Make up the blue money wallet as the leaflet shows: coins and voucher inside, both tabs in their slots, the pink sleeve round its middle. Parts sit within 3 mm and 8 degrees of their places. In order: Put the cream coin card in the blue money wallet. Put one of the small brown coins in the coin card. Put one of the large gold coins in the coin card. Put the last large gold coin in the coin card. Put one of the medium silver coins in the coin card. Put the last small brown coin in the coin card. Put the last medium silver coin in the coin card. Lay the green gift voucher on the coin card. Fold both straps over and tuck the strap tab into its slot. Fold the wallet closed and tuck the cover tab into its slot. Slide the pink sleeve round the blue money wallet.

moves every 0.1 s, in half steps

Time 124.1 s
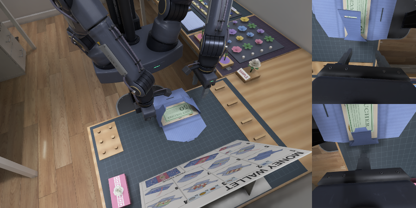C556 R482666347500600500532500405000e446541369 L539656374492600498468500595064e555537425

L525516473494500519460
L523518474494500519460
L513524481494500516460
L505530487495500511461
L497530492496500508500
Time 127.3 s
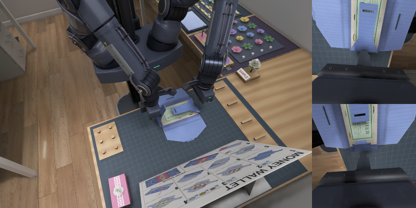C556 R488667349500600500532500405000e450542369 L536669365489599496467500594000e555546410

R522502507498498501500 L500504503502500499500
R513500505
R508500504500500503500
R508504504500500503500
R508506504
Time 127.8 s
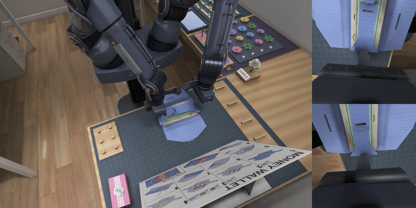C556 R491668350498600499533500406000e454543370 L536669365490599496467500594000e554546410

R505506504498500501500
R502504503
R501504502
hold
hold
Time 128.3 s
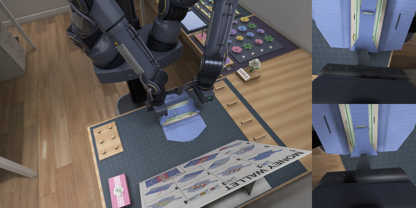C556 R492668350497600499533500406000e456544370 L536669365490599496467500594000e554546410

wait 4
L498504501
R501502502 L496504501
hold
R502502503
R502502503
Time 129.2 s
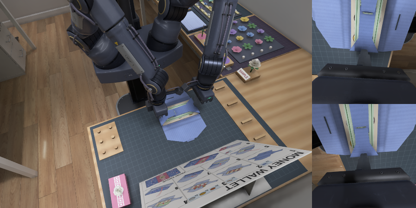C556 R493668350497600499533500406000e456544371 L536669365490599496467500594000e554546410

R502502503
hold
hold
hold
hold
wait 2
